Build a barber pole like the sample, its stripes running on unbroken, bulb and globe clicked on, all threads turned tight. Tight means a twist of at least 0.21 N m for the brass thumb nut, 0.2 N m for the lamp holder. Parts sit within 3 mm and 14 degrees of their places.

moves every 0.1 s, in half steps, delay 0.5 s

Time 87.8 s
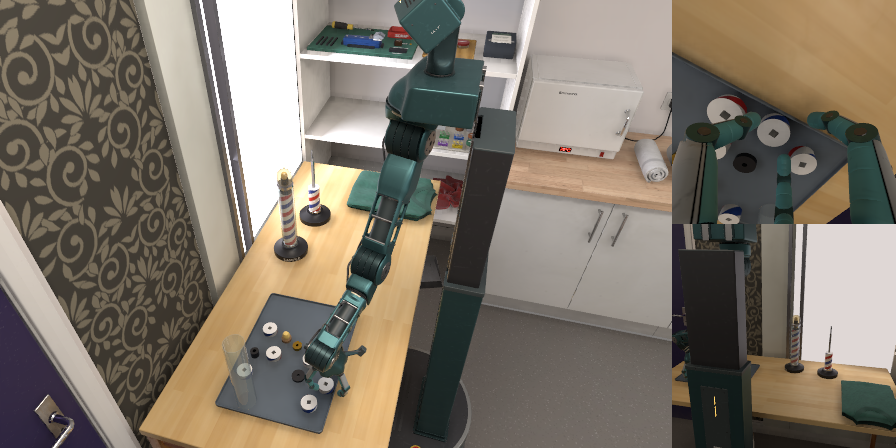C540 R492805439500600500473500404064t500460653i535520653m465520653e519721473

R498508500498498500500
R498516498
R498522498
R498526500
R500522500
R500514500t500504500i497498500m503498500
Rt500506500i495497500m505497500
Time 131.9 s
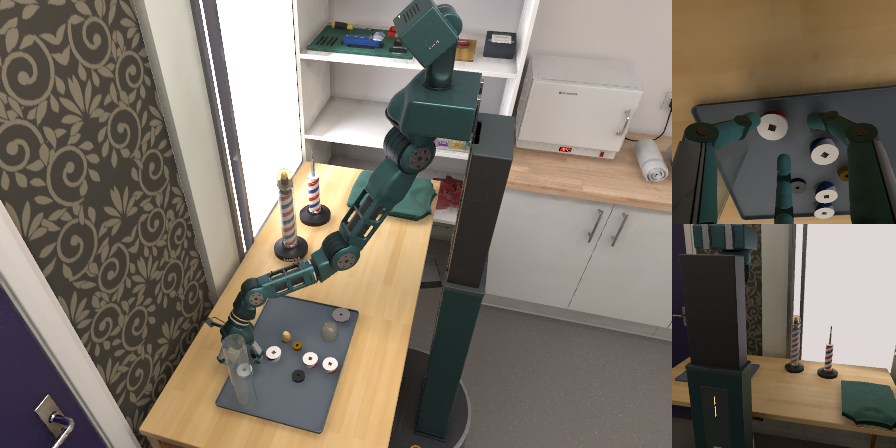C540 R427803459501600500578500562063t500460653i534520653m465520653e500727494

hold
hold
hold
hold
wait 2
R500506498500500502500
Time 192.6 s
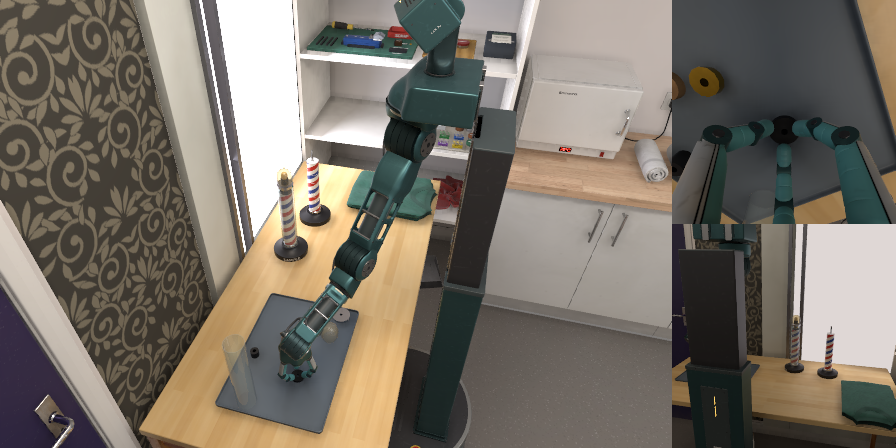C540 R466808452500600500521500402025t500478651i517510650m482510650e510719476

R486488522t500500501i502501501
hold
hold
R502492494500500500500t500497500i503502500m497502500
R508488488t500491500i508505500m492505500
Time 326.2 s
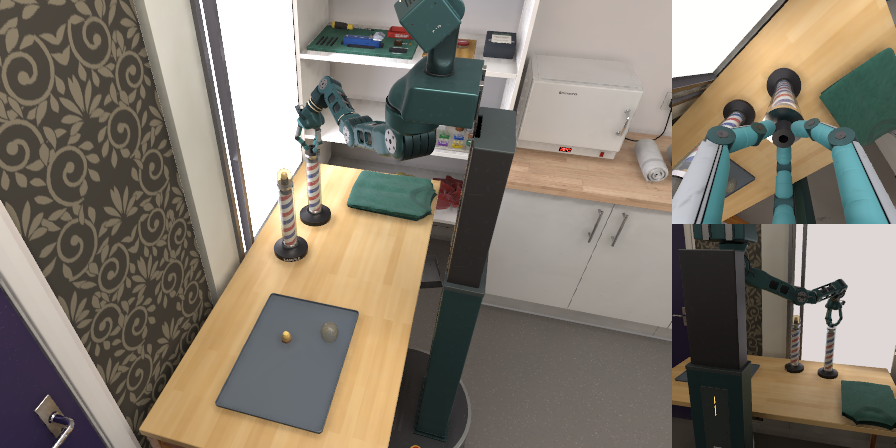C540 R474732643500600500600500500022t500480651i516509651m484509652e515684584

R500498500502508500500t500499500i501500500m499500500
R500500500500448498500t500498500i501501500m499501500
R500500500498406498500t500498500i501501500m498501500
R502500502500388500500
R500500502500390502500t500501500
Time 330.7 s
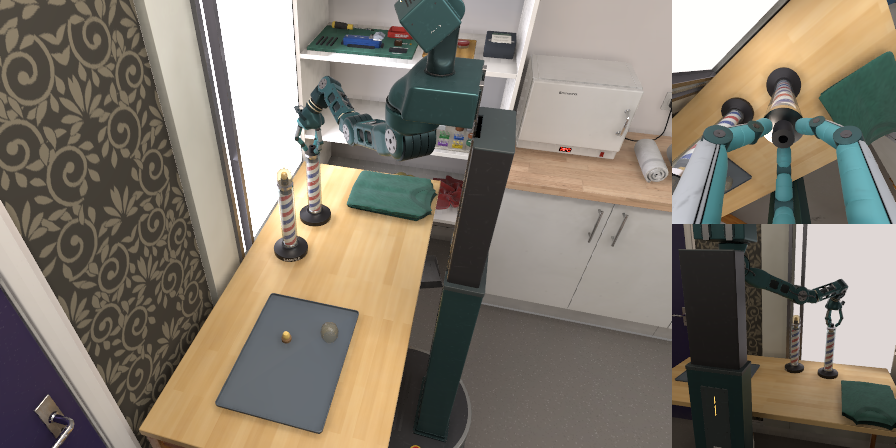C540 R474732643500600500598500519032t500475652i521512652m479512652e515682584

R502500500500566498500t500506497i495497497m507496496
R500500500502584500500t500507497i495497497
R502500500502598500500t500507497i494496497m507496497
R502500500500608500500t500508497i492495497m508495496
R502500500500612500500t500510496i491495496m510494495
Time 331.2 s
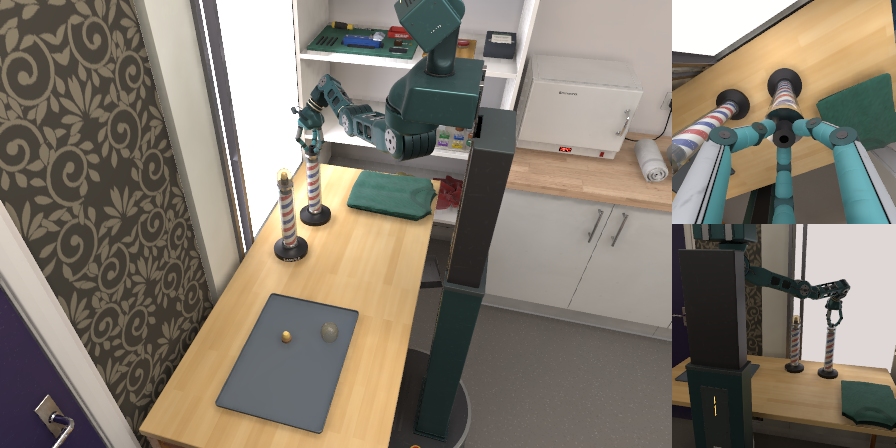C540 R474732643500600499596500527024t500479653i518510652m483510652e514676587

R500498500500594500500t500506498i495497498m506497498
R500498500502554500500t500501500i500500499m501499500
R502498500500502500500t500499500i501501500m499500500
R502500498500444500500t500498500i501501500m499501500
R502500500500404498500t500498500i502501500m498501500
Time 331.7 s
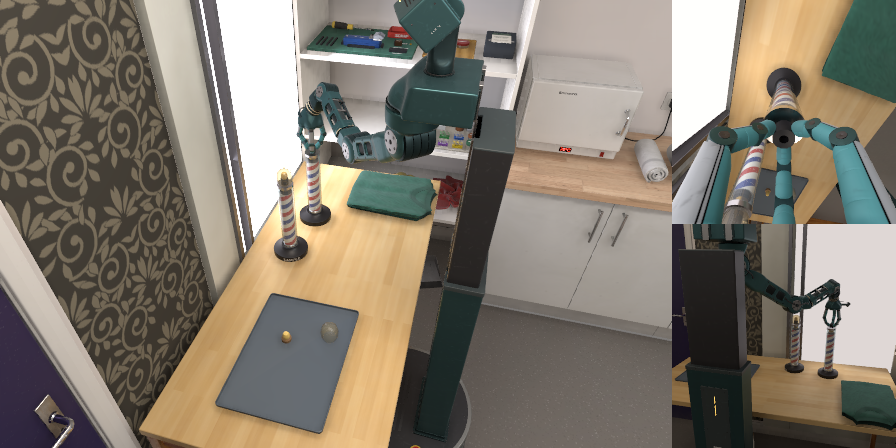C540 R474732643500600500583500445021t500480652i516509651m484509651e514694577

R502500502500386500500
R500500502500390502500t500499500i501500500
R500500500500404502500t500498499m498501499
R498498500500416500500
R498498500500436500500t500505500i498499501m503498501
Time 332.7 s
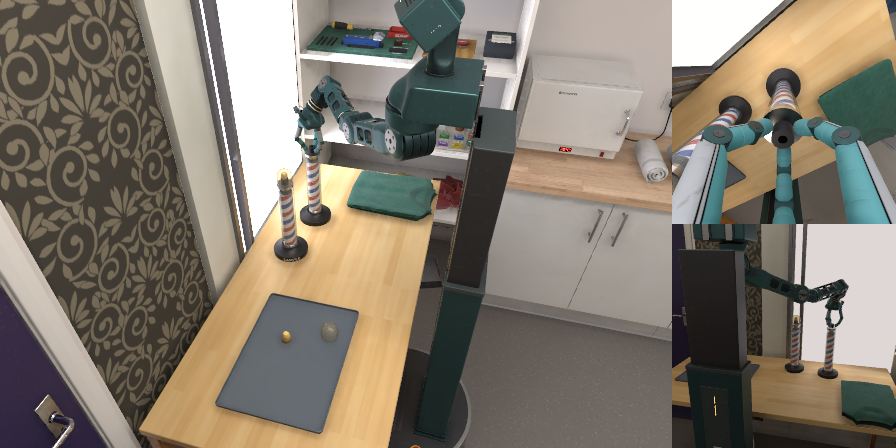C540 R474732643500600500597500523029t500476652i519511651m480511651e515681585

R500500500500574500500t500507497i491495496m509495496
R500500498500590500500t500508497m509495496
R500500500500602500500i491495496
R500500500502610500500m509494495
R500500498502610500500t500508496
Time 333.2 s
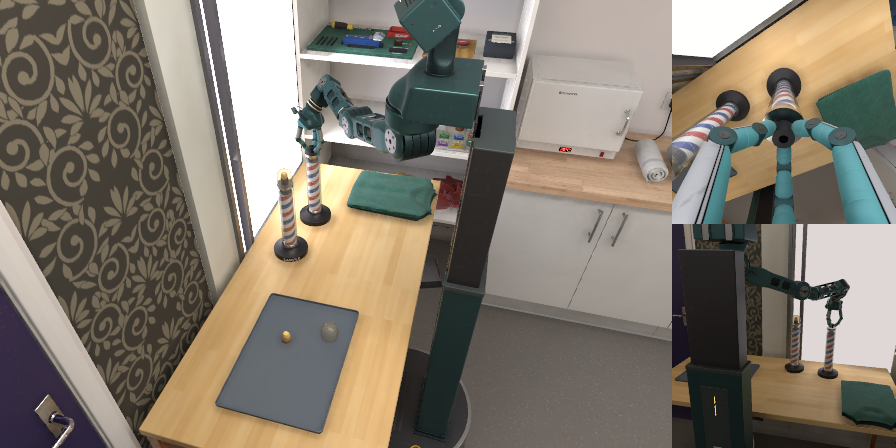C540 R474732643500600499597500522022t500480652i517510652m484509652e514677586

R500498500500580500500t500504498i496498498m504497498
R500498500500536500500t500499500i501500500m499500500
R500500500500476500500
R500500500500424500500t500498500i501501500m499501500
R502500500500394500500t500498500i502501500m498501500
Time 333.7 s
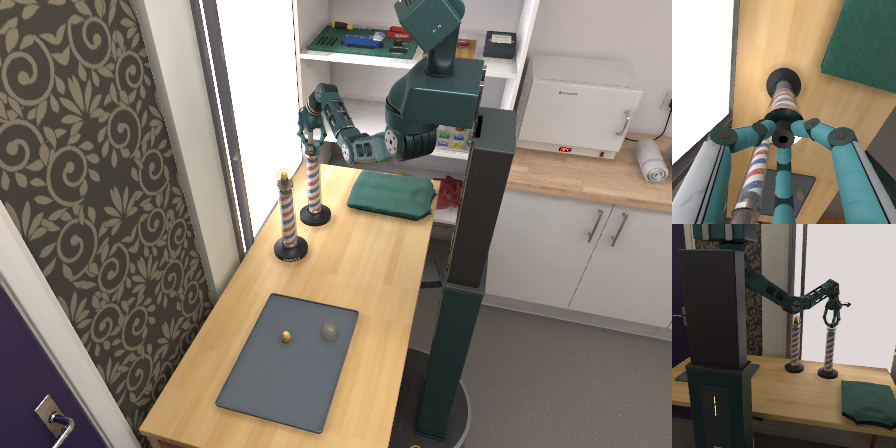C540 R474732643500600500579500438021t500481652i516509652m484509652e514695576

R500500500500386500500t500498500m498501500
R500500500500396500500t500498500m498501500
R498498502500410502500t500499500i501501500m498501500
R500498502500422502500t500501500i500500501m501500500
R500498500500448500500t500505500i497498500m503498500
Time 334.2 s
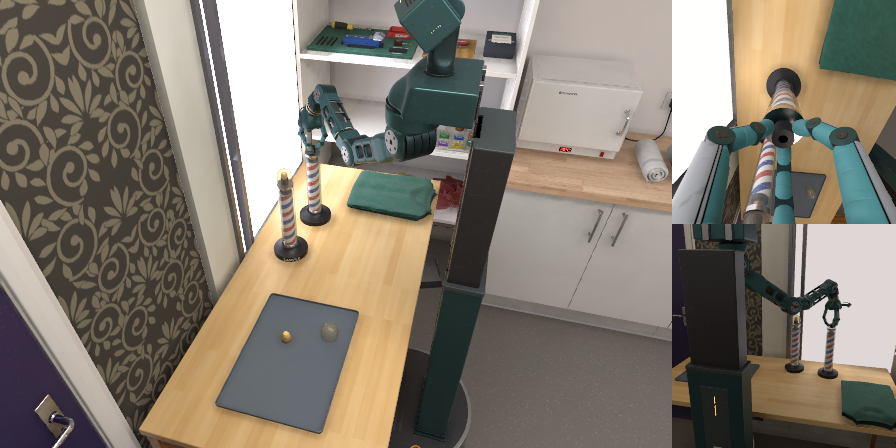C540 R474732643500600500584500446025t500478652i518510652m482510652e514696575

Ri496498500
Rt500501500i498499500m501500500
R502500500500504500500t500503498i495497498m504497498
R502502500500530500500t500506497i491495496m508495496
R500502500500562500500t500507497i491495495m509495496
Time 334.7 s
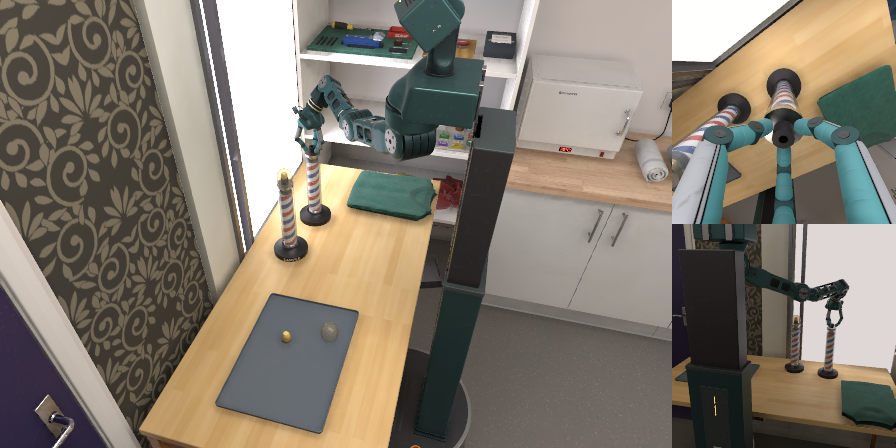C540 R474732643500600500596500527029t500477652i520511652m481511652e515679586

R500500498500582500500m508495496
R502500498500596500500t500508497i491495495m509494495
R500500498500606500500i490494495m510494495
R500500498500610500500t500510496i489493494m511493494
R500500498502602500500t500507497i492495496m508495496
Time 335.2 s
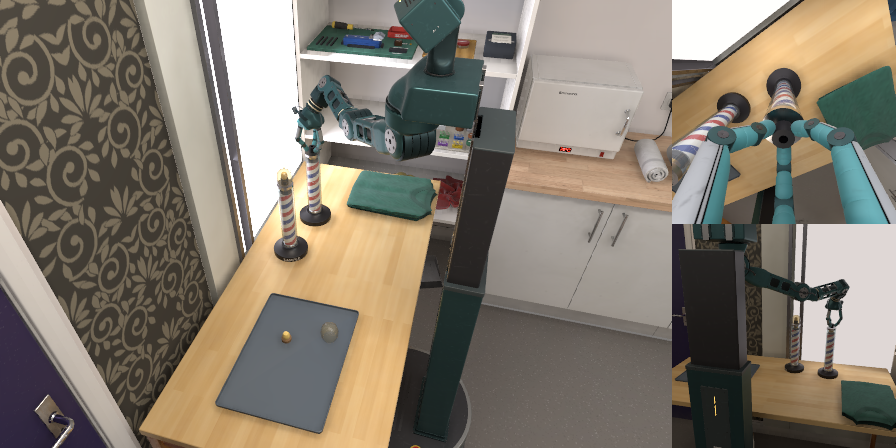C540 R474732643500600500599500517022t500480652i516509652m484510651e515679586

R500500500502562500500t500502499i497498499m502499499
R500498500500514500500t500499500i501500500m499500500
R500500500500454500500t500498500i501501500m499501500
R502500500500408500500t500498500i502501500m499501500
R502500500500388500500t500498500m498501500
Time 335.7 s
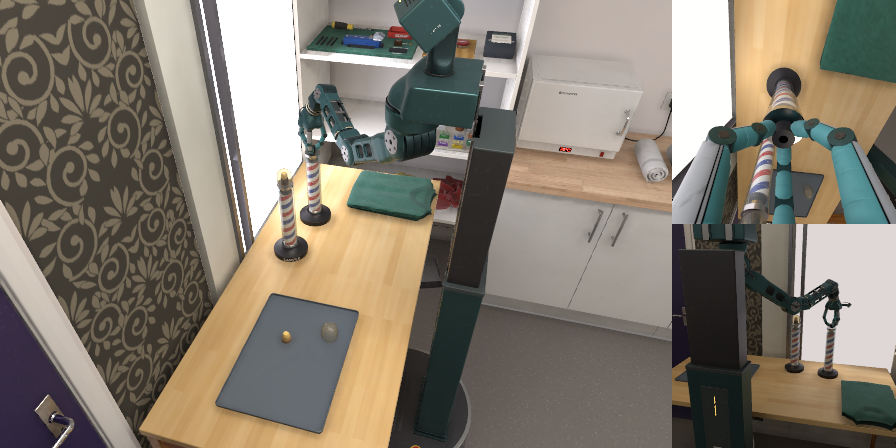C540 R474732643500600500574500433021t500480652i516509651m484509651e514696576

R500498502500390500500
R498498502500402500500i502501500
R498498500500414502500
R500500500500430502500t500503501i497498501m502499501
R502500500500462500500t500504501i497498501
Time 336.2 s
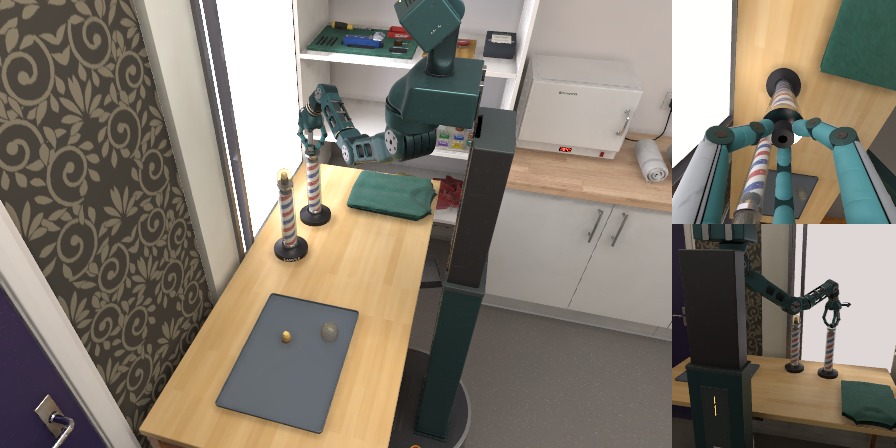C540 R474732643500600500589500454026t500478652i518510652m482510652e514696576

Rt500504500i497498500m503498500
R500500498t500503499i496498498m504498499
R500500500500512500500t500506497i492495496m507496497
R500500500500542500500t500507497i490494495m508495496
R500500498500570500500t500507496i490494495m509495495
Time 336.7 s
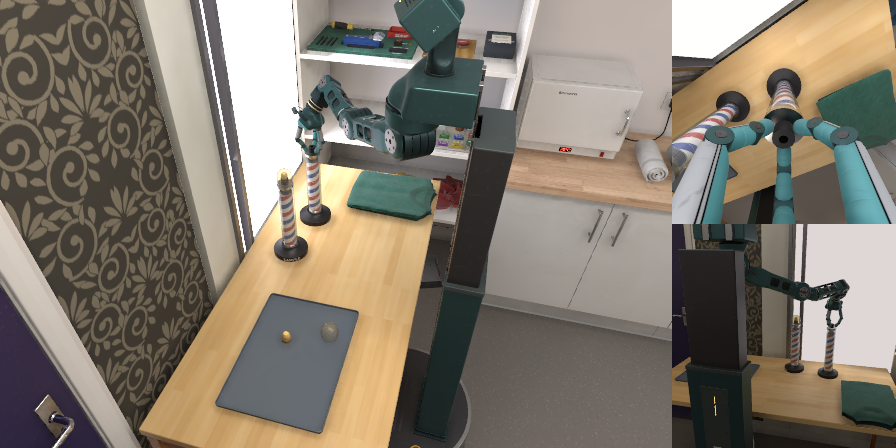C540 R474732643500600500595500530026t500478653i518511653m481511652e515678586

R500500498500588500500
R500500498500600500500
R500498498500608500500t500509496i490494494m509494495
R500498498500612500500t500510496i489493494m511494494
R498498500502588500500t500505498i494497497m505497497
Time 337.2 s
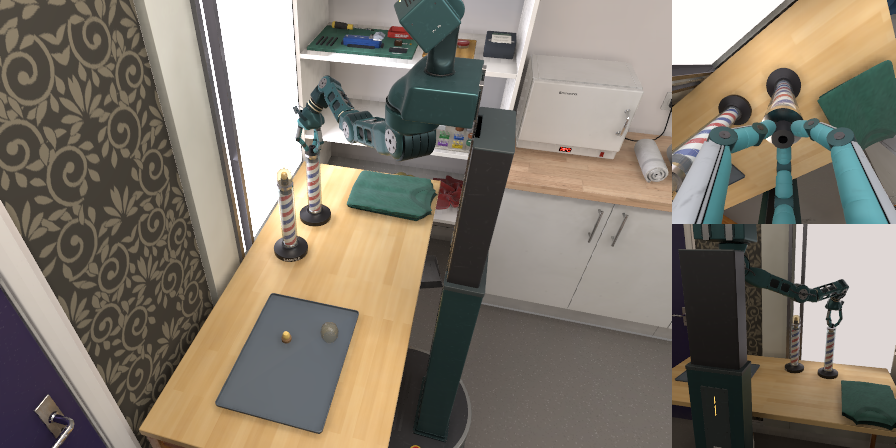C540 R474732643500600500599500512021t500480652i516509652m484509652e515680585

R498498500502544500500t500499500i500500501m500500501
R500498500500514500500i501500500m499500500
Rt500498500i501501500m499501500
Rt500498500i502501499m499501499
Rt500498500
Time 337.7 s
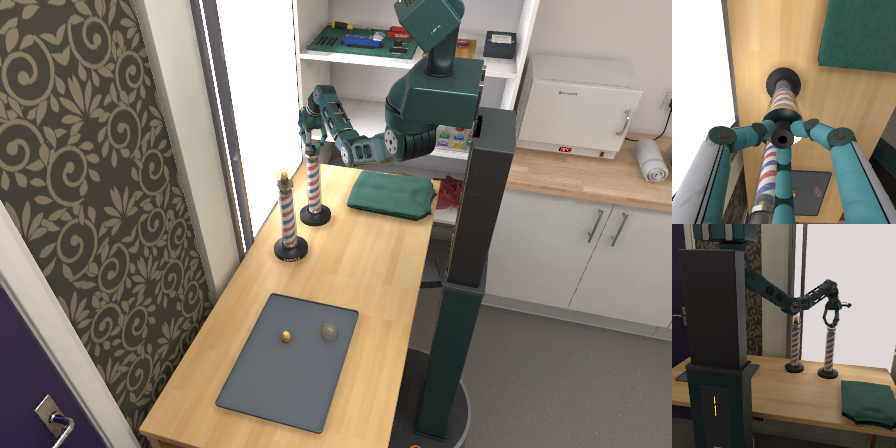C540 R474732643500600499569500427021t500480652i516509652m484509651e513697575

Rt500499500m499501500
R500500498500474500500
R500500500500430500500i502501500m499501500
R502500502500398500500t500499500m498501500
R502498502500388500500i502501501
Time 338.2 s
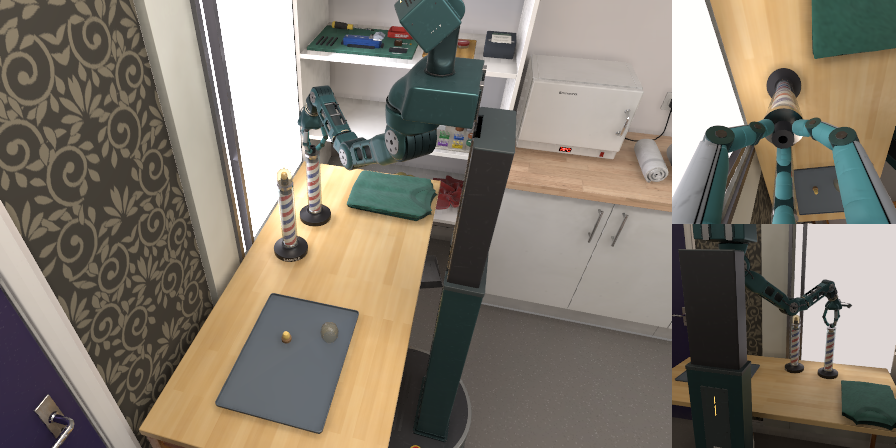C540 R474732643500600500560500420026t500477652i518510652m482511652e512698574

R500500502500394502500m498501501
R498500502500408502500
R500498500500418502500
R500498500500442500500t500504501i495497500m504498500
R500500500500474500500
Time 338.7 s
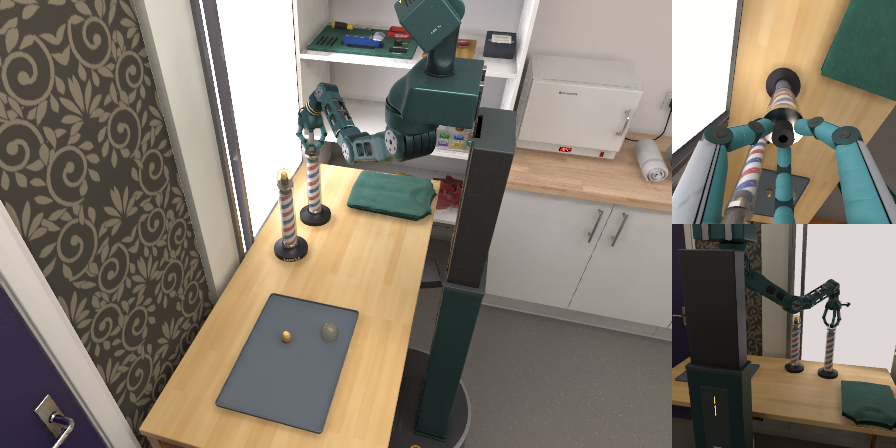C540 R474732643501600500592499462030t500476652i520512652m480512652e514694577

Rt500504500m505497500
R500500500500502500500i497498498m504498498
R500500500500522500500t500506497i492495496m508495496
R502500500500554500500t500510495i487493493m512493493
R502500498500574500500
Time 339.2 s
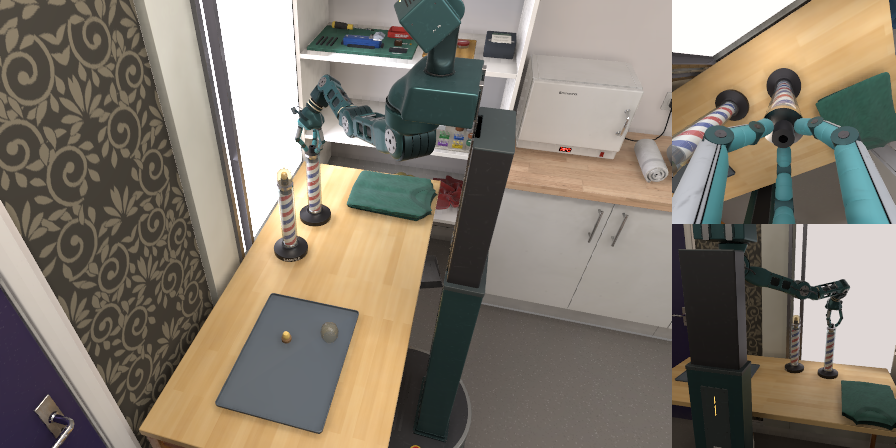C540 R474732643500600500595500531028t500478653i519511653m480511653e514676587

R502498498500590500500
R502498498500602500500t500510495i488493493m512493494
R500498498500610500500t500511495i487492493
R500498498500610500500t500509496i489493495m511494495
R500498500502576500500t500504499i495497498m505497498
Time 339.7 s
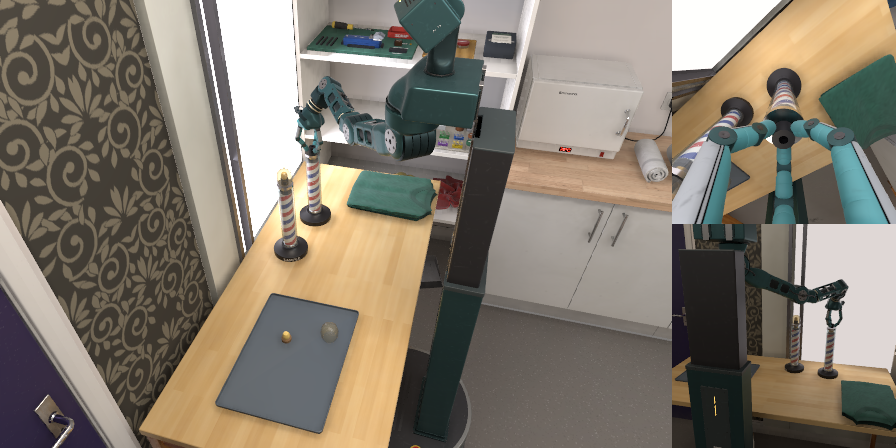C540 R474732643500600500600500506021t500480652i516509652m484509651e515682584

Rt500499500i501500500m499500500
R500498498500470500500
R502500500498420500500t500498500i501501500m499501500
R502500500500392500500t500498500i501501500m498501500
R500498502500388500500t500498500
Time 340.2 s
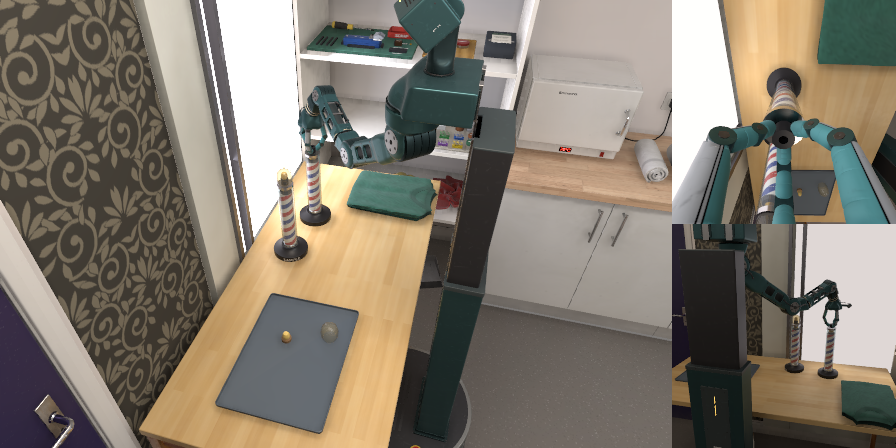C540 R474733643500600500565500424021t500480652i516509652m484509652e513697575

R498498500500398500500
R498498500500410502500
R500500500500422502500t500502500i498499500m501499500
R502500500500452500500t500504500m503498500
Rt500504500
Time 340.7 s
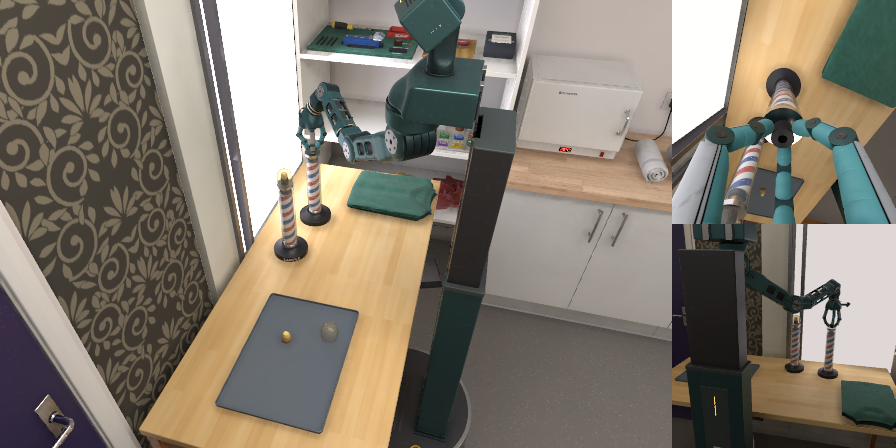C540 R474732643500600500594500467027t500477652i518510652m481511652e515694577

Rt500501500i498499499m501499500
R500500500500506500500t500504498i493496497m505497498
R500500500500532500500t500507496i489494494m509495495
R500500498500560500500i490494495
R500500498500578500500t500508497i490494496m509495496
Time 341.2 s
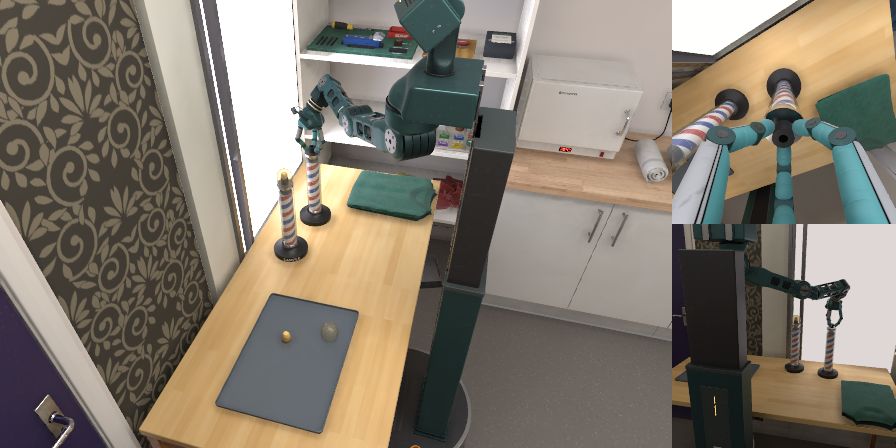C540 R474732643500600500595500531024t500479652i518510653m483510652e514676587

R500500498500594500500
R498500498500606500500
R498500498500612500500i490494495
R498500500500602500500t500506497i492495496m507496496
R498500500502562500500t500502499i498499499m502499499
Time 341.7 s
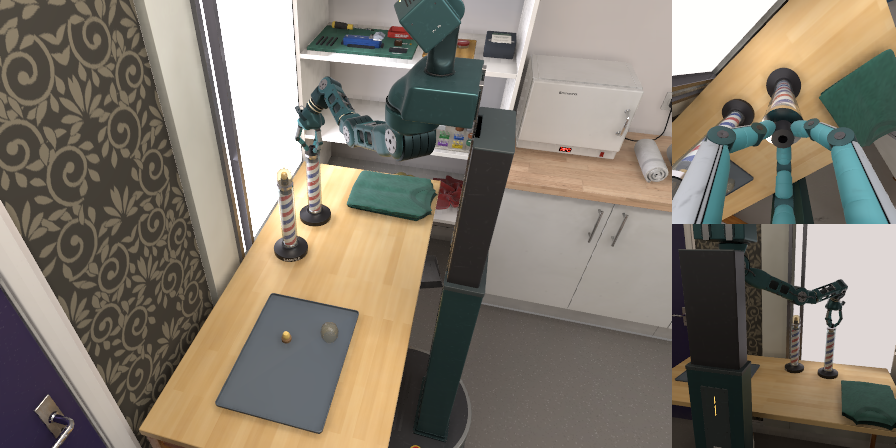C540 R474732643500600500600500502021t500480651i516509652m484509651e515684584

R498500500502512500500t500499500i501500500m499500500
R500500500500454500500t500498500m499501500
R500500500498410500500t500498500i501501500m498501500
R500500502500390500500t500498500i501501500m498501500
R500500502500390500500t500498500m498501500
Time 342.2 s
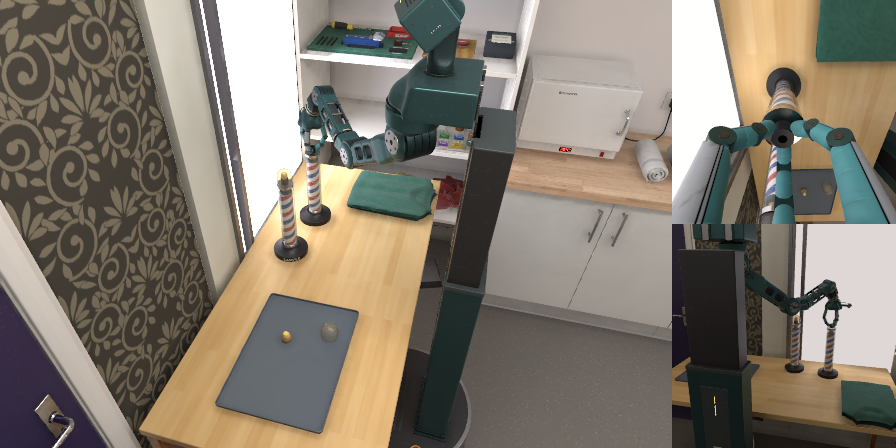C540 R474732643500600500563500423021t500480652i516509652m484509652e513697574

R500500500500402500500t500499500i503502500m498501500
R500498500500416502500m498501500
R500498502500430502500t500503501i497498500m502499501
R500498502500460500500t500504501
Rt500505500m504498500
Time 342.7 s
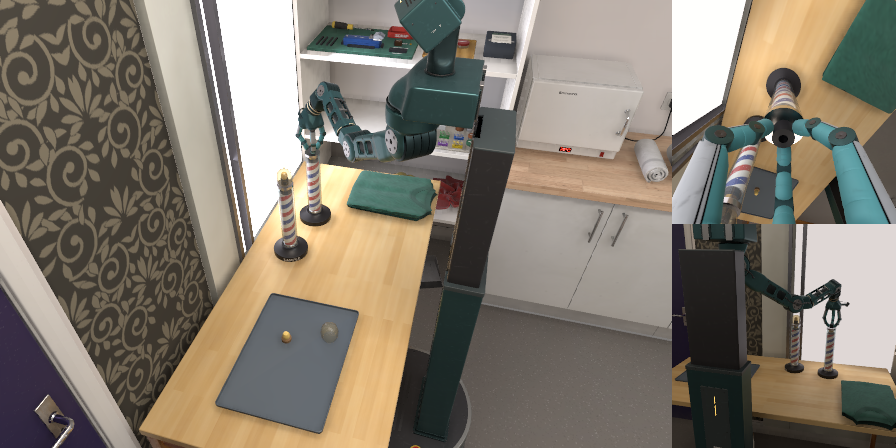C540 R474732643500600500596500473027t500477652i518510653m482511652e515693578

Rt500503498i496498498m504498498
R500502498500510500500t500507496i491495495m509495495
R500502498500538500500t500511495i486492492m514492493
R502500500500564500500t500512495i485492492m514492493
R502498498500582500500
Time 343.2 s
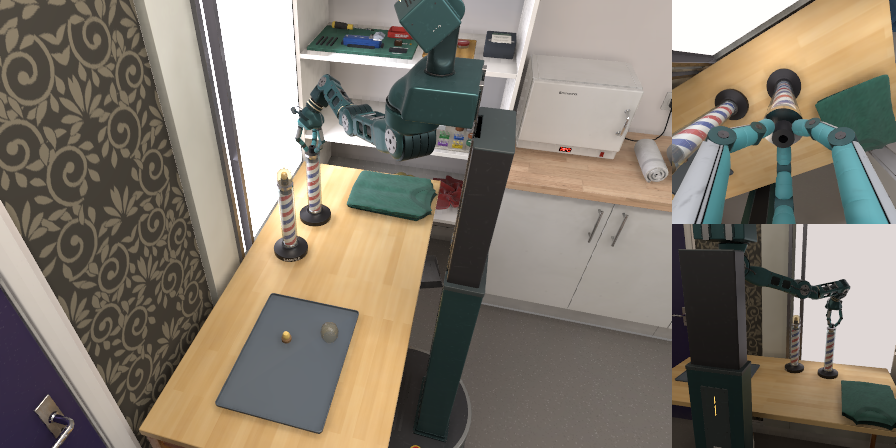C540 R474732643500600500595500531025t500479653i517510653m482510653e514675587

R502500498500596500500
R500500498500606500500
R500498498500612500500
R500498498500596500500t500507497i491495496m508495496
R500498500502554500500t500501499i498499499m502499499
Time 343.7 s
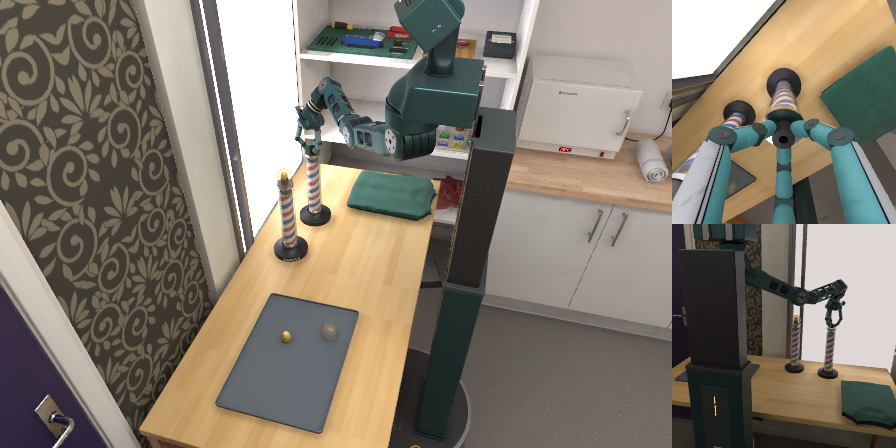C540 R474732643500600500600500499021t500480652i515509652m484509652e515684583

R500498500502518500500t500499500i501500500m499500500
Rt500498500i501501500m499501500
Rt500498500i501501500m499501500
Rt500498500i502501500m498501500
Rt500499500
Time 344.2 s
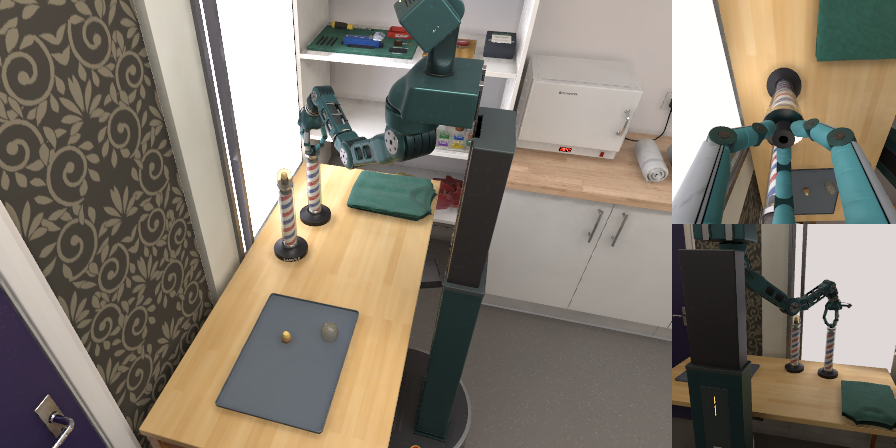C540 R474732643500600500562500422021t500480652i516509652m484509652e513697574

R500502498498484500500
R500502498498440500500t500499500i502501500m499501500
R502500500500404500500i502501500
R502498502502388500500i502501500m499501500
R500498502500392500500
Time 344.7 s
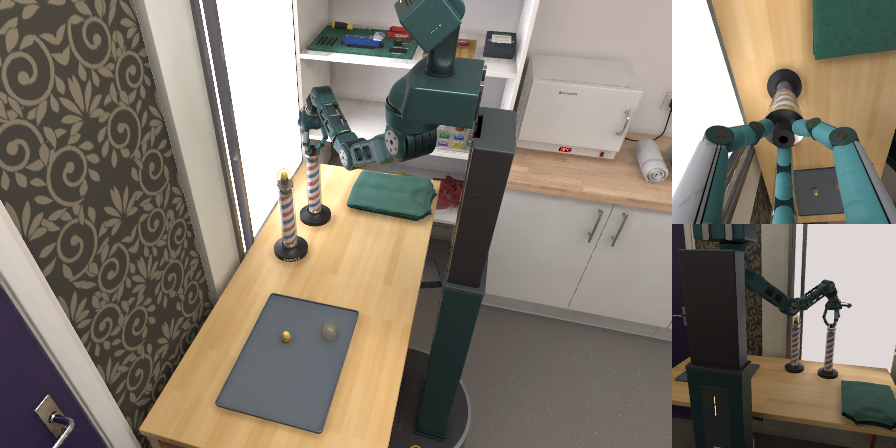C540 R474732643500600501560501420028t500477652i518510652m481511652e512698573

R500498502500406502500t500499500
R500500502500418502500
R500500500500436500500t500504500i497498500m504498500
R500498498500466500500i496498500
Rt500504500i496498500m504498500
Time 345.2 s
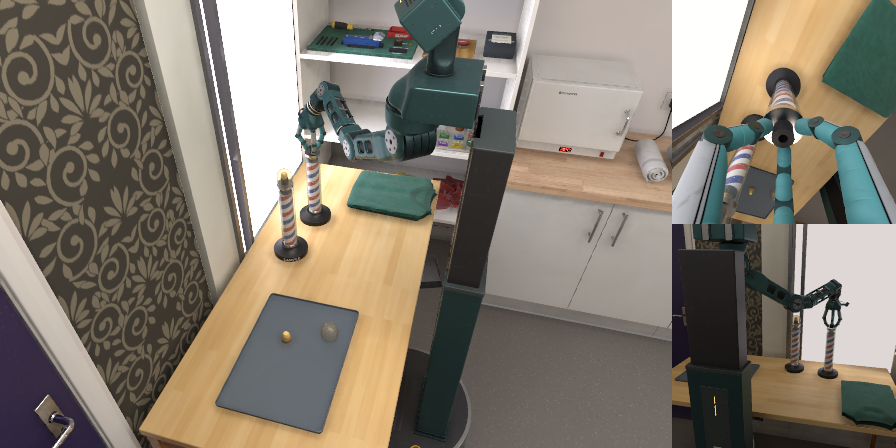C540 R474733643501600500597499477031t500476652i520512652m479512652e515693578

Rt500501500i498499499m502499499
R500500500500514500500t500504498i494497497m506497497
R500502500500544500500i494496497
R500500500500570500500t500505498i493496497m507496497
R500500500500586500500t500506498i493496497m508495497
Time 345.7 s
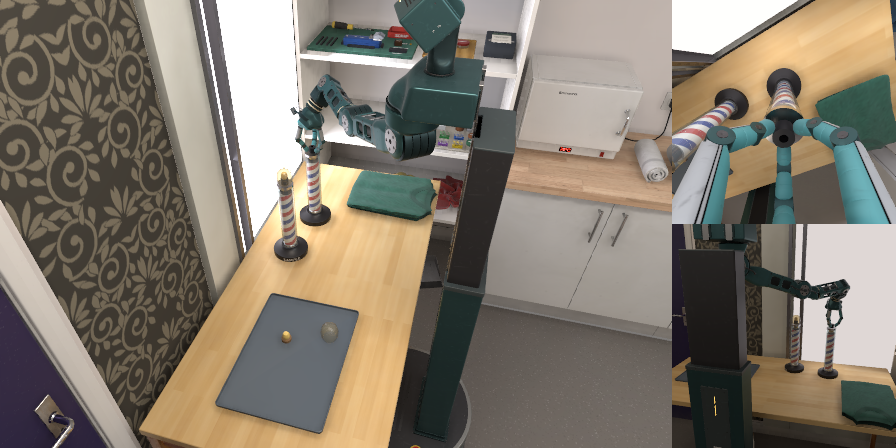C540 R474732643500600500595500531025t500479652i518511652m482510652e514676587

R500500500500600500500t500507497i492495496m508495496
R500500500500608500500m509495496
R500500500500610500500t500509496i490494495m510494494
R500500500502588500500t500504499i495497498m505497498
R500498500502546500500t500499500i501500500m500500501
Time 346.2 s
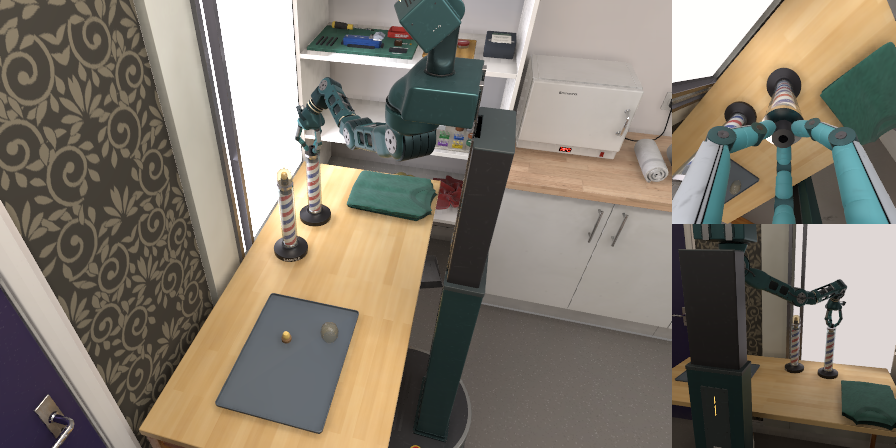C540 R474732643500600500600500496022t500480652i516510651m484509651e515685583

R500500500500488500500m499500500
R500500500498432498500t500498500i501501500m499501500
R500500502500398498500t500498500i502501500m498501500
R500500502500388500500m498501500
R500500500500394502500
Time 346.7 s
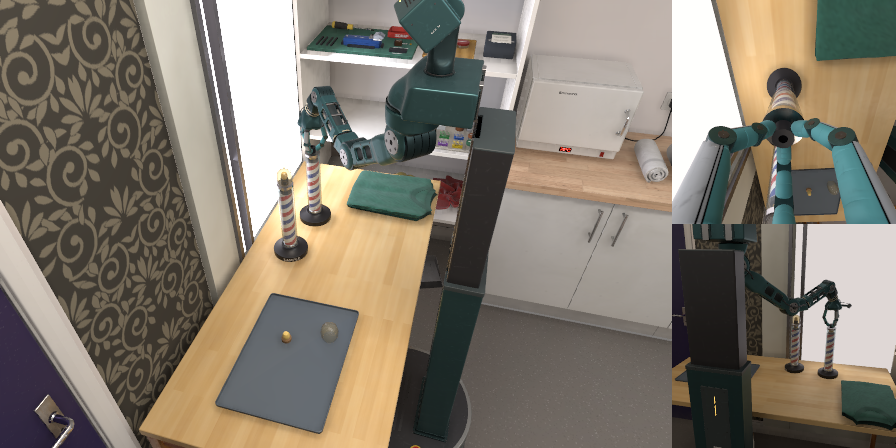C540 R474732643499600500562501421022t500480652i516509652m484509652e513698574

R500498500500408502500
R500500500500420500500t500499500i501501500m498501500
R500500500500442500500t500504501i497498501m503498501
R500498500500472502500
Rt500504500m503498500
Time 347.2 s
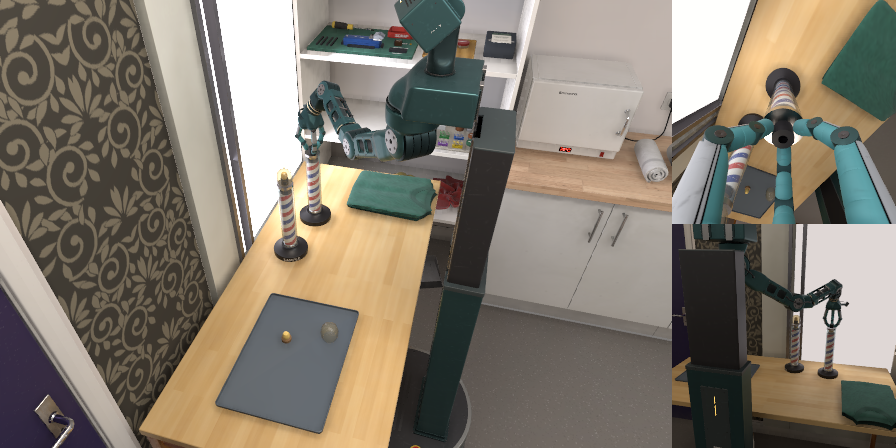C540 R474733643501600500598499480028t500477652i519511652m481511652e515692579

R502500500500502500500t500503498i496498498m504498497
R502502500500520498500t500506496i493496495m508495495
R500502500500550498500t500506497i493496496m507496496
R500500500500572500500t500507497i492495496m508495496
R502498498500588500500t500507497m509495496
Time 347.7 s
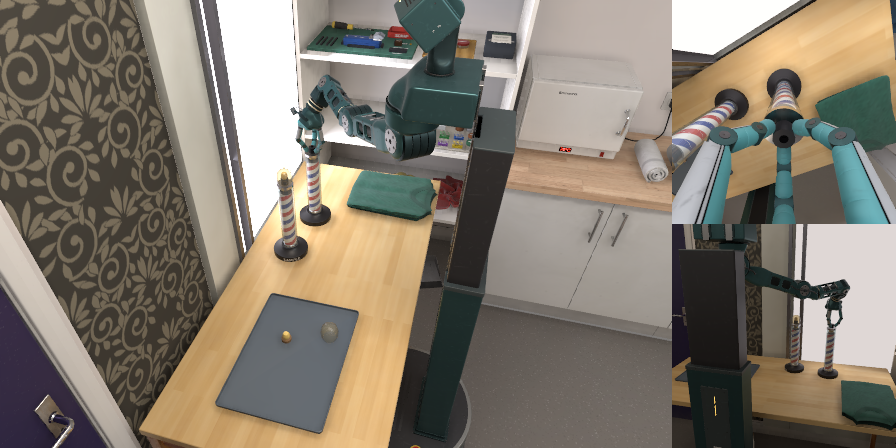C540 R474732643499600500595500531024t500479653i517510653m483510653e514676587

R502498498500602500500
R500500500500610500500t500508496i491495495m509494495
R500498500500610500500
R500498500502580500500t500503499i496498498m504497498
R500498500502536500500t500499500i501500500m500500501
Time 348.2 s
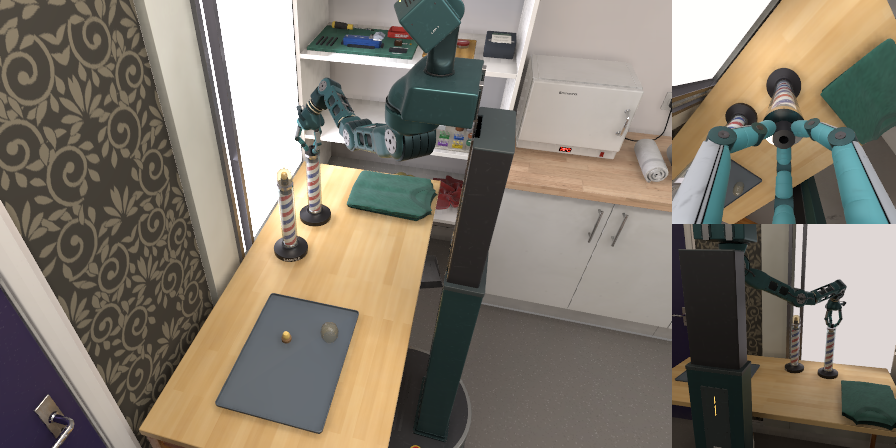C540 R474733643500600500600500493022t500480652i516509652m484509652e515686583

R502498500500476500500m499500500
R502500500500424500500t500498500i501501500m499501500
R502500500500394500500t500498500i502501500m498501499
R500500500500386500500t500498500
R500500500500396500500i502501500m498501500
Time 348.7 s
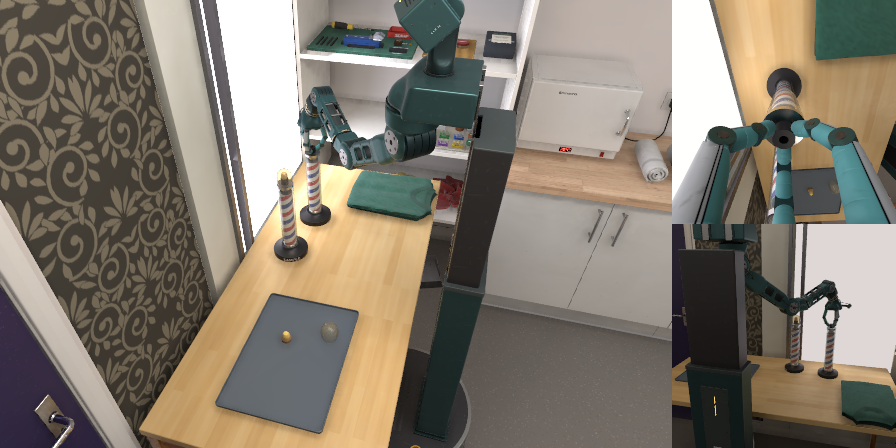C540 R474733643500600500561500421022t500480652i516510652m483510652e512697574

R498498500500412502500i502501500
R498498500498422502500t500500501i501500501
R500498500500446500500t500503501i497498501m503498501
R500498500500478500500t500504501
R502502498t500502500i499499500m501499500
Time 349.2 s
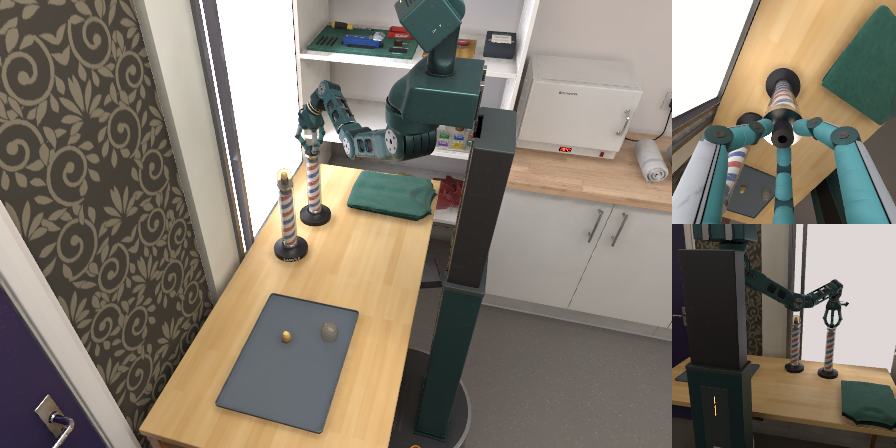C540 R474733643501600500599499485028t500477652i519511652m481511652e515691579

R500500498500504500500t500505498i494497497m505497497
R500502500500526500500t500508497i490495496m509495496
R500500500500556500500t500506497i492495496m507496497
R500500498500576500500t500507497i491495496m508495496
R500500498500590500500t500508496i490495495m510494495
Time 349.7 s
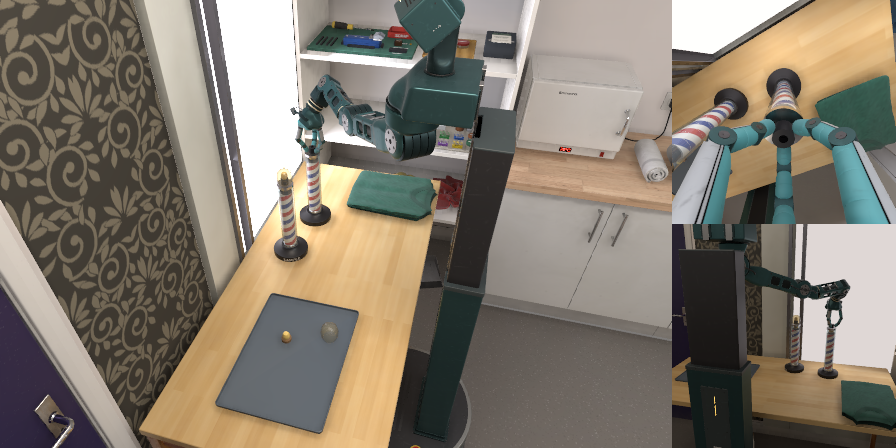C540 R474732643500600500595500531025t500479653i518510653m482510653e514675587

R500500500500604500500m509495496
R500500500500610500500t500509496i490494495m510494495
R500500498500606500500t500508497i491495496m508495496
R500498500502572500500t500503499i497498499m503498499
R500498500502530500500t500499500i501500500m499500500
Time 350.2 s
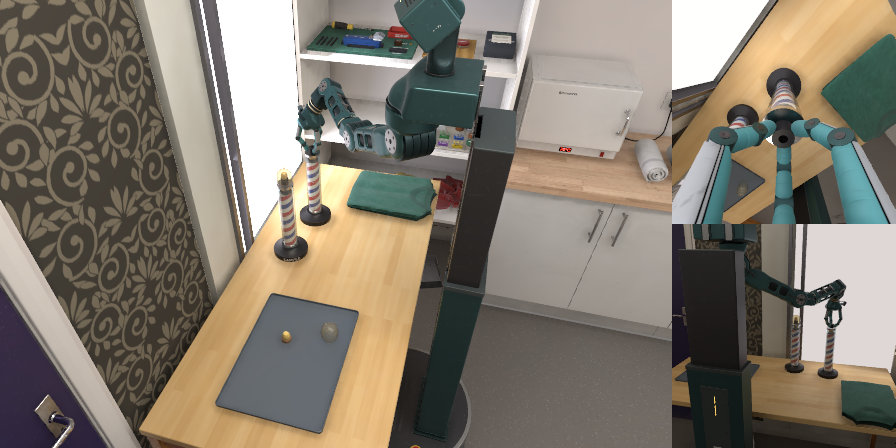C540 R474733643500600500599500489021t500480652i516509652m484509652e515687582

R500500500500506500500t500499500
Rt500498500i501501500m499501500
Rt500498500i502501500m498501500
Rt500497500i502501500
Rt500498500
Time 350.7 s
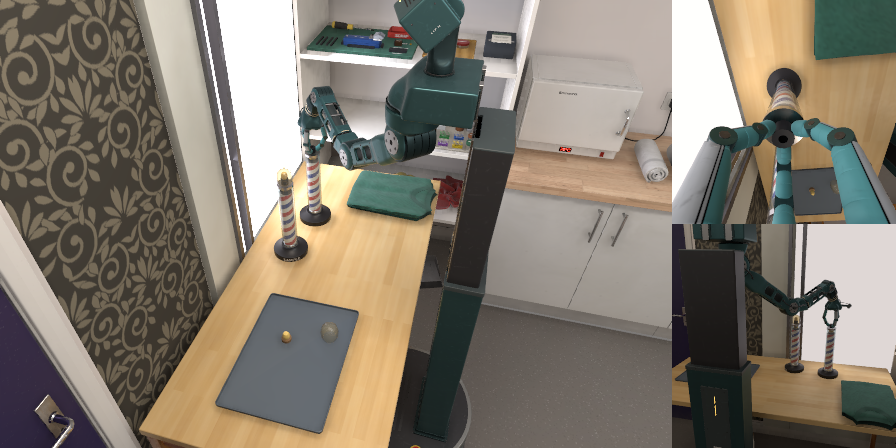C540 R474732643500600500561500420022t500480652i517510652m483510652e512698574

R500500500500496500500i502501500m499501500
R500500500500458500500i502501500m498501500
R500500498500414498500
R502500500500392500500t500499500
R502498502500390502500
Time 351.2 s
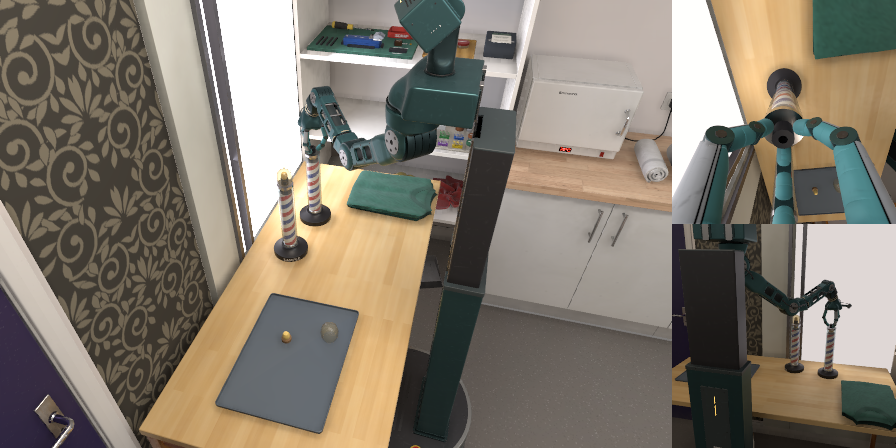C540 R474733643500600500560500420028t500476652i519511652m481511652e512698573

R500498502500400502500
R498498502500414500500
R500500502500426500500t500502500i498499500m501499500
R500500500500454502500t500505500i496498500m504498500
R500500498t500505500
